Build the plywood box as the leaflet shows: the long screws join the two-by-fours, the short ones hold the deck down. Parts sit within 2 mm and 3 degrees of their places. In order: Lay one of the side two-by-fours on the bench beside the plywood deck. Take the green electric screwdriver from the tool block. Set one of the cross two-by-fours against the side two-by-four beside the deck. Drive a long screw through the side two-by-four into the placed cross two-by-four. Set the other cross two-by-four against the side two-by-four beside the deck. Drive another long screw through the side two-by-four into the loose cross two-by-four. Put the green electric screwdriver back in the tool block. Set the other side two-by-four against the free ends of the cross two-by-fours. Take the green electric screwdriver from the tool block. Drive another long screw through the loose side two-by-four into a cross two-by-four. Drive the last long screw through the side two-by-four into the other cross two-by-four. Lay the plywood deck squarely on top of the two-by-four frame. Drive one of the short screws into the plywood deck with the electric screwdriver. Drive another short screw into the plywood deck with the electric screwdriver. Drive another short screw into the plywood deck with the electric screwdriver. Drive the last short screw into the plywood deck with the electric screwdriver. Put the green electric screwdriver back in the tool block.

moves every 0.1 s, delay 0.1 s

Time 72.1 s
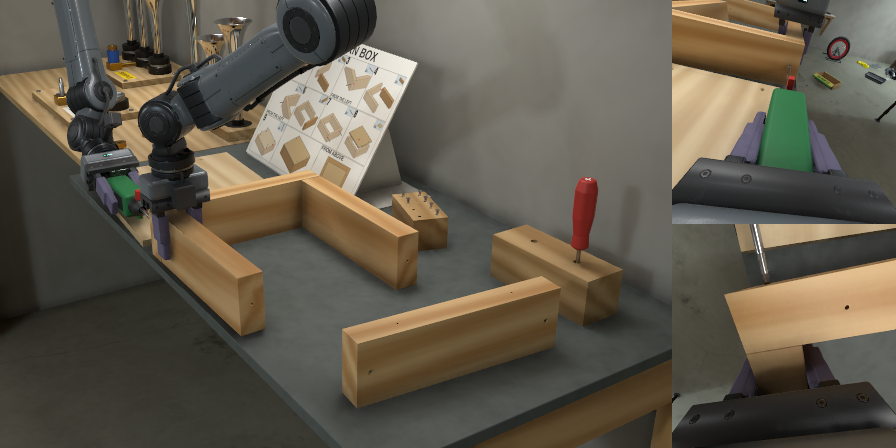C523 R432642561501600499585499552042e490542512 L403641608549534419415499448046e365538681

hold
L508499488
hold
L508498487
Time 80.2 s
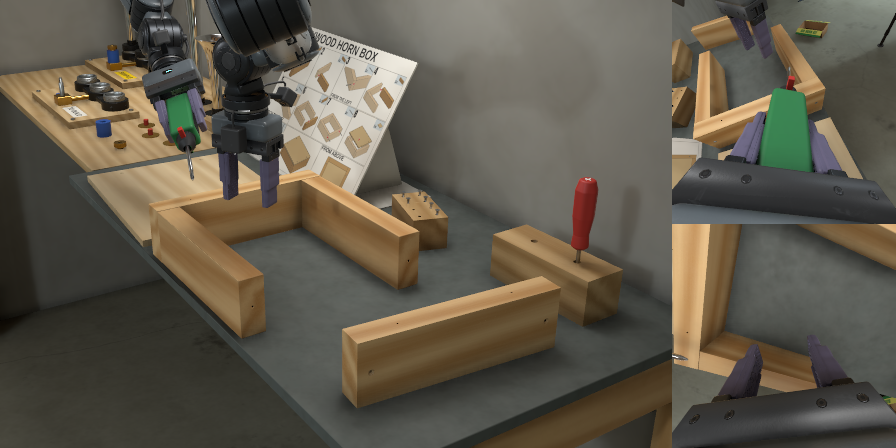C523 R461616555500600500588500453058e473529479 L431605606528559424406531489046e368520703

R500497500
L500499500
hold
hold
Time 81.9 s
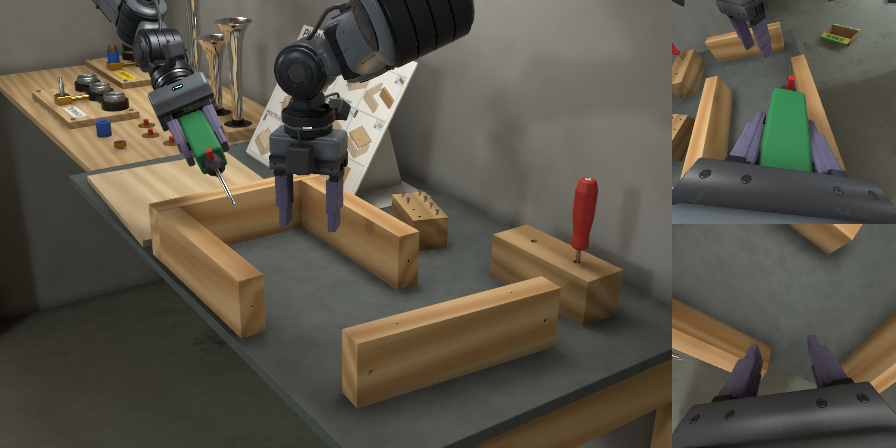C523 R489615518500600500596500473058e517528447 L448604562544559432410531469046e366519643

B504434540
B504437538
B504441535
B504447532
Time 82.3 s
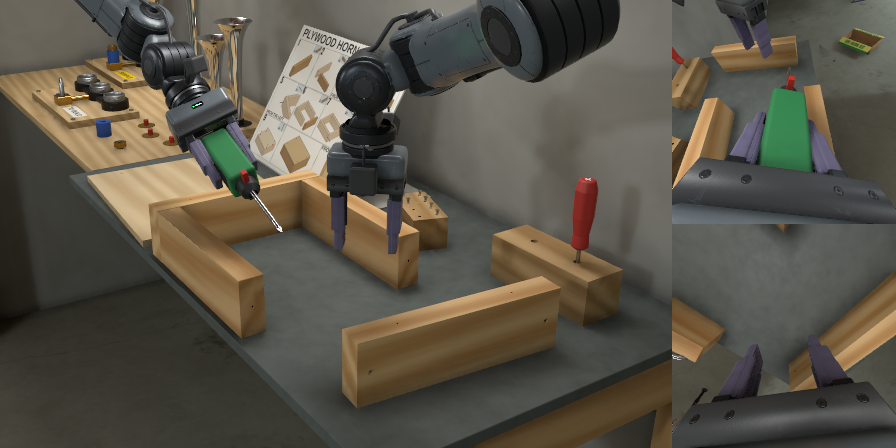C523 R507615501500600500599500484058e543528433 L461604539552559438414531459046e370519610

B503453529
B502461524
B502469519
B501478513
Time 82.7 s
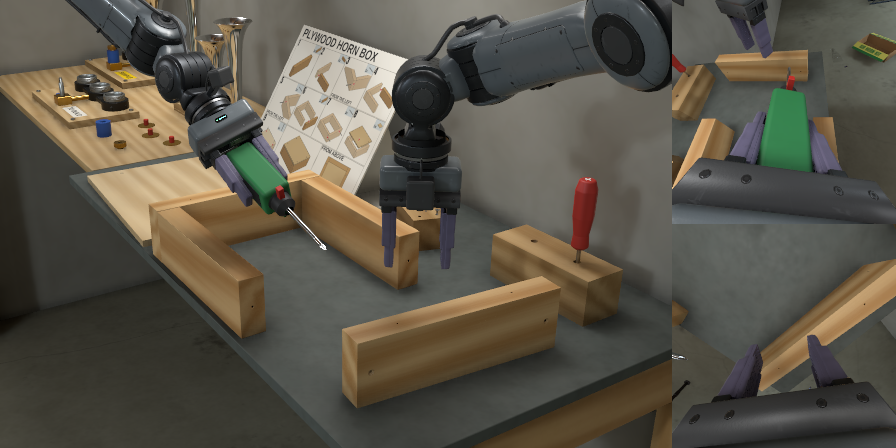C523 R520615491500600500600500492058e561528426 L472604526556559442418531452046e375520590

B501488507
hold
hold
hold
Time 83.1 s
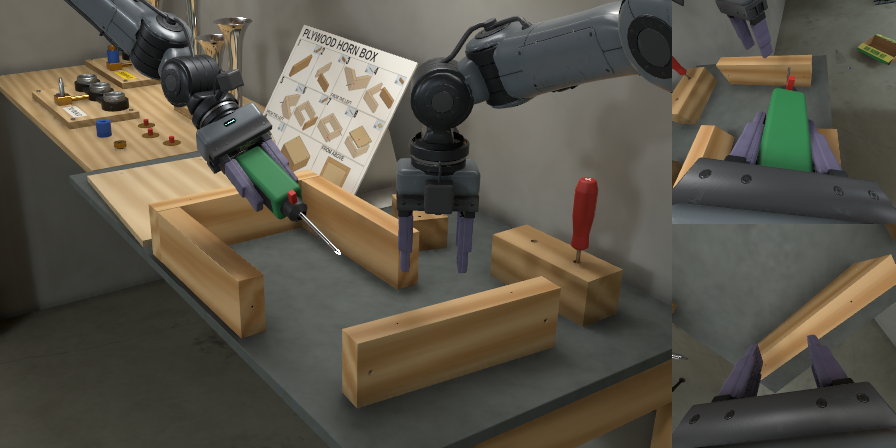C523 R522615490500600500600500493058e564528425 L473604524557559442418531451046e376520586

hold
hold
hold
R504500501500505500504 L509498502503503500500
R510500502500510500500 L519496504508507500500
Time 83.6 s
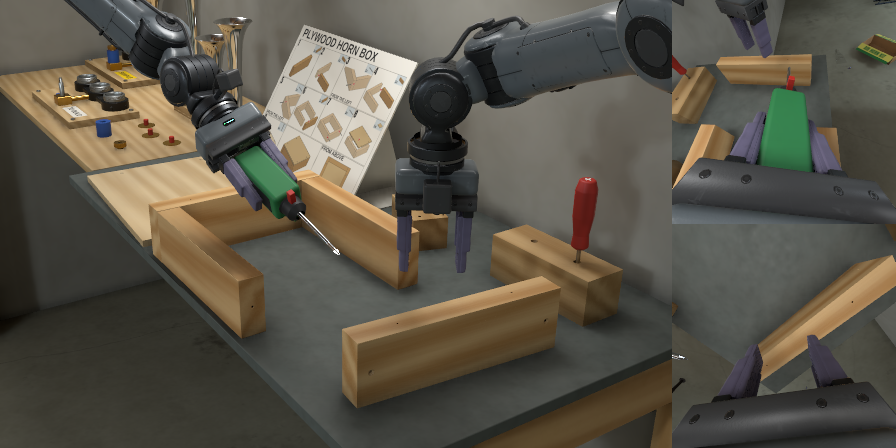C523 R522615490500600500600500492058e564528425 L473604524556559442418532452046e377520587

R516499504500516500500 L532494507513511499500
R520499505500521500500 L540493509516513499500
R522500506500524500500 L545491511517515500500
R523500506500525500500 L546491511518516500500
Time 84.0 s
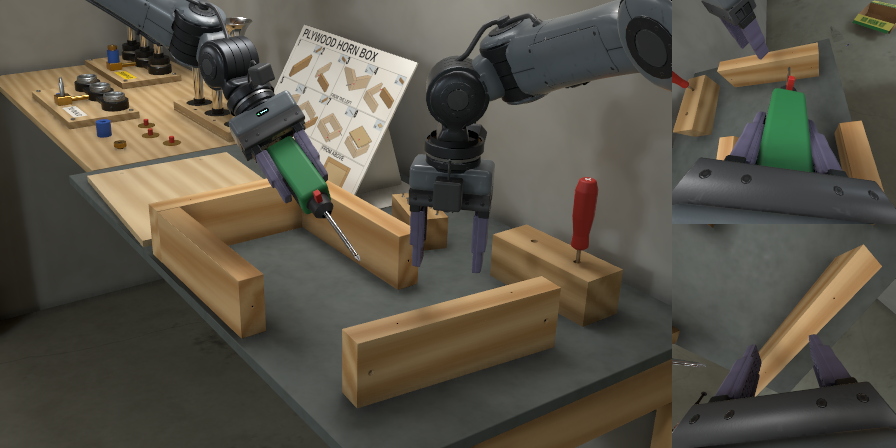C523 R530614492500600500594500466062e565527424 L488602527547570447412540475046e390531588

R523499506500524500500 L547491512519516500500
R523499506500524500500 L547491511519516500500
R523500506500525500500 L548490512518516500500
R522500506500525500500 L548490512519516500500
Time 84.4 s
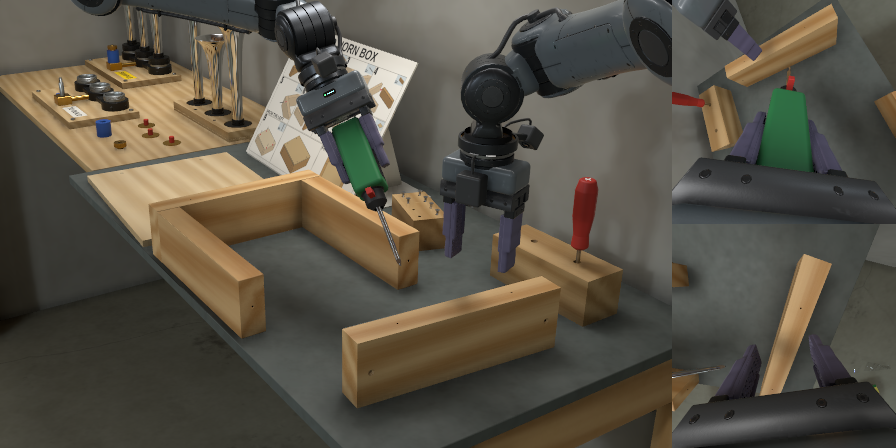C523 R540614494500600500574500433062e565526424 L509598532536584459410543510046e418543590

R521500506500523500500 L547490512519516499500
R520502505500521499500 L547491512519516500500
R513507504500514500500 L548490513519516500500e579491501
R507511501500507500500 L549489512518516500500e579478509
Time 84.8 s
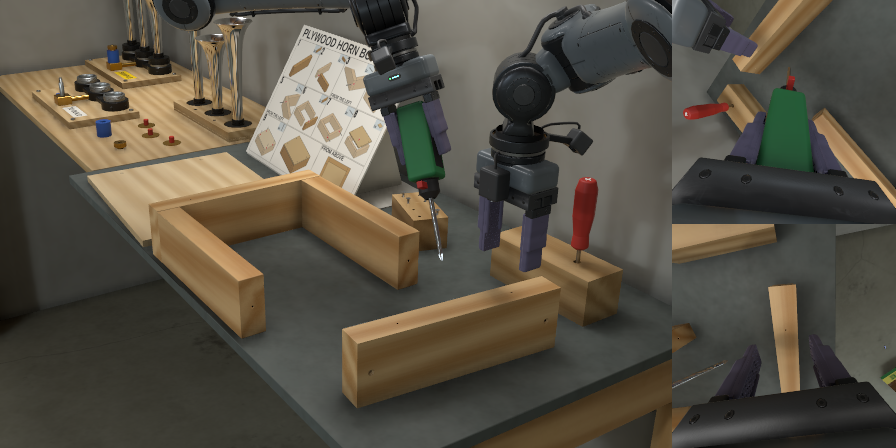C523 R549615497500600500548500412062e565527425 L530594537529593478417536544046e452544590

R503508501500503500500 L548490512518516500500e576469510
R501503500 L548489513519516500500e570463506
L548488513519515500500e564459500
L547489513518515500500e555460494
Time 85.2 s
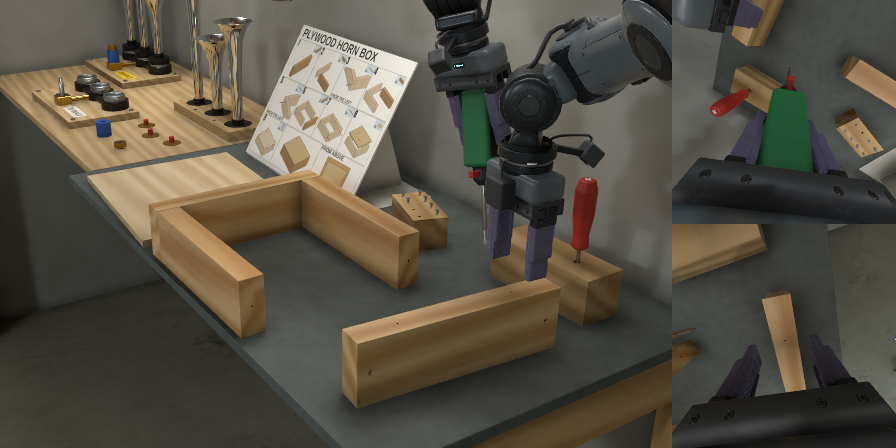C523 R550618497500600500544500410062e565527425 L552590543526596499432519571046e484528592

L543493512516514499500e541469489
L535497509513512499500
L521505505508507499500e512494489
L509511502504503500500e501503493
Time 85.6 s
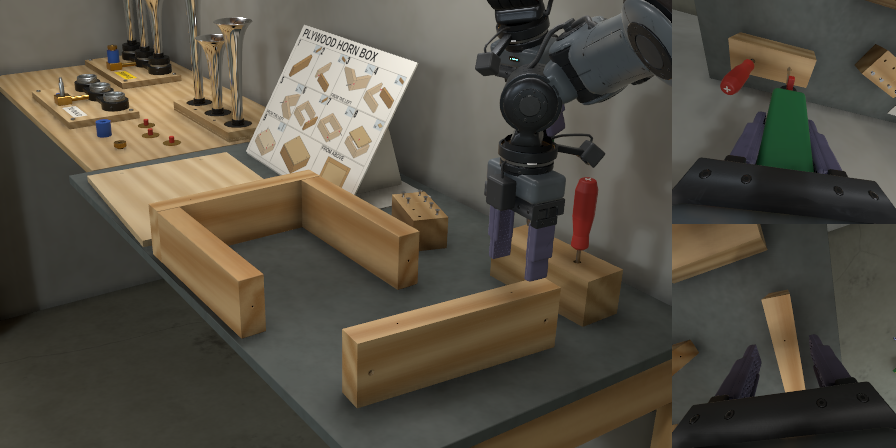C523 R550618497500600500544500410062e565527425 L570588547528595516448501585046e497519587

L501509500501501500500e498504498
hold
hold
hold
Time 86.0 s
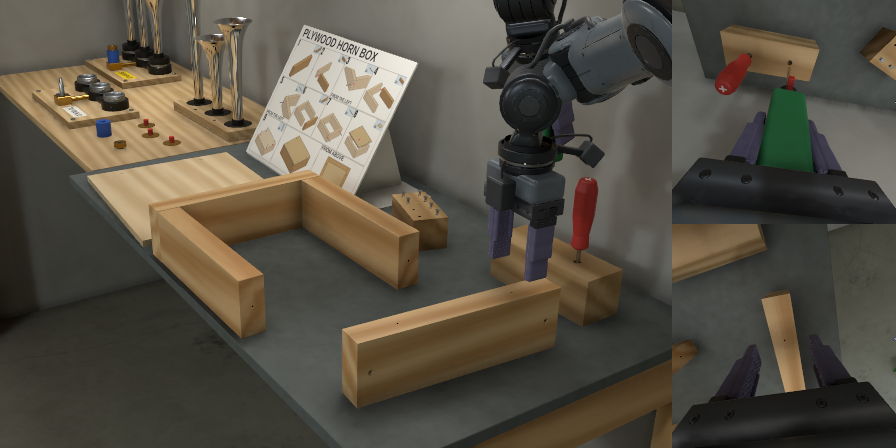C523 R550618497500600500544500410062e565527425 L571591547529594518449500586046e496520586

R500500500 L500500500
hold
R499500501
hold
hold
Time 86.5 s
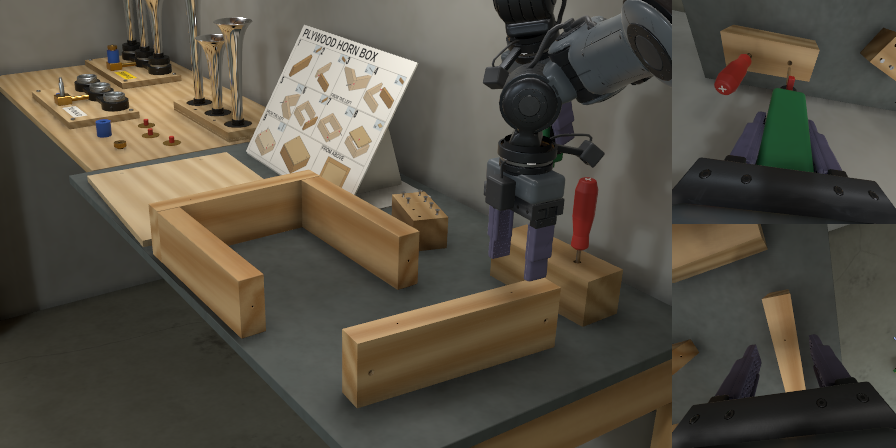C523 R550618497500600500544500410062e565527425 L571591547529594517449500586046e496520586

hold
R500508500 L499502499
R500518500 L499506499500499500500
R500526499 L498508499
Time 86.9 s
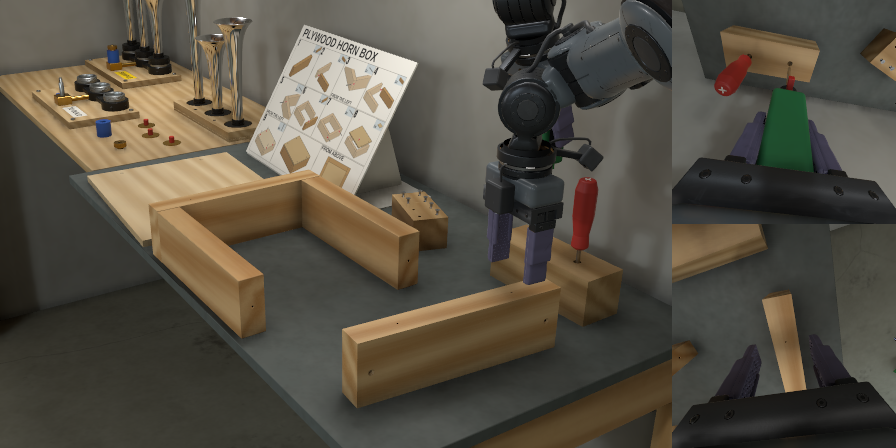C523 R550622497500600500544500410062e564528425 L570593547529594518448500585046e496520586

R500530500 L499508499
R501530500 L500508500
R500527500 L501509500
R501520500 L501513500
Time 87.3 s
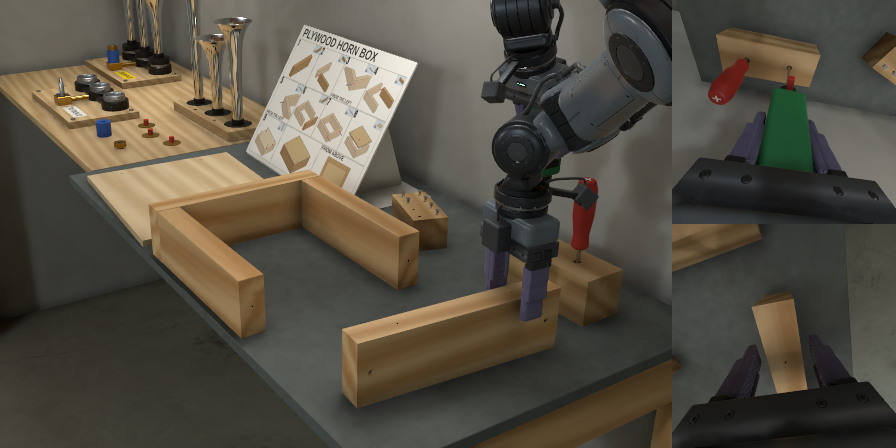C523 R550635497500600500544500410062e562531427 L570597547529594518448500585046e495521586

R501514500 L500517500
R500507500 L500520500
L499522500
L500517499
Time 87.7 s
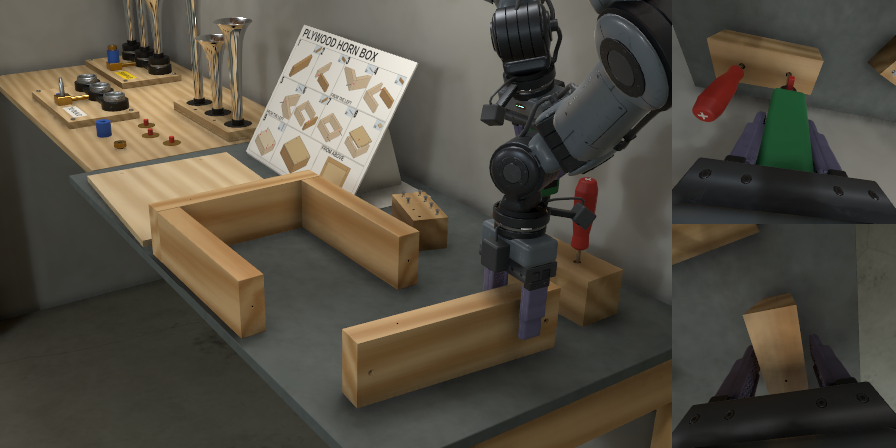C523 R550639497500600500544500410062e561532428 L570606547529594518448500585046e494523585

L500511499
L500508500
L500507500e502498498
hold
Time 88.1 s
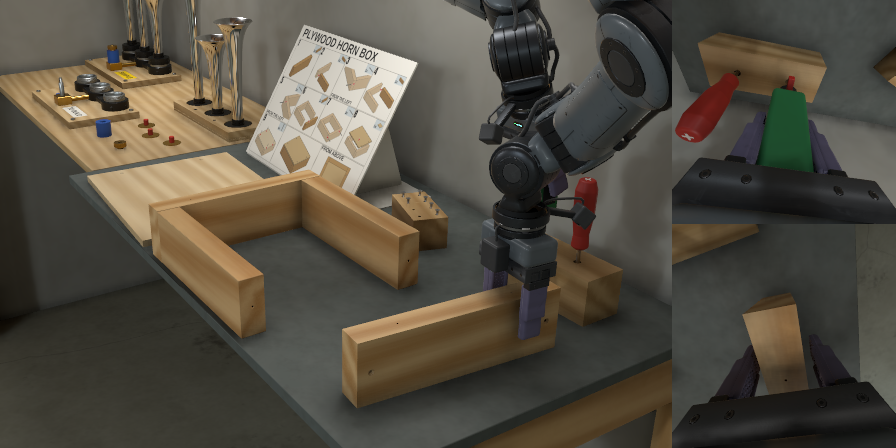C523 R550639497500600500544500410062e561532428 L570611547529594518448500585046e494523584

hold
hold
R501500500500500500460 L500500500500499500526
R501500500500500500460
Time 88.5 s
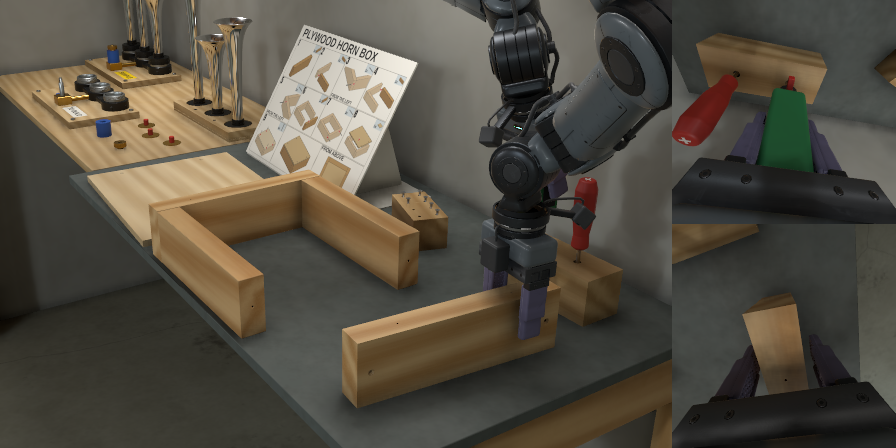C523 R550639497500600500544500410062e561532428 L570611547529594518447500585046e494523583

R500500500500500500460
hold
hold
R500500500500500500460
